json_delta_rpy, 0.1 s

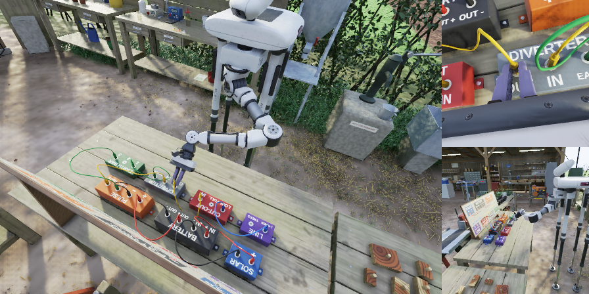R 777 -41 65, 74 0 -67, 0 -100 0, 12. Base. Camera 1208 311 854, -67 -24 -71, -42 90 9

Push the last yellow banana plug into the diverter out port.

{"arm": {"rotation": {"roll": 0.1, "pitch": 0.1, "yaw": -0.1}, "grip": 0.24}}
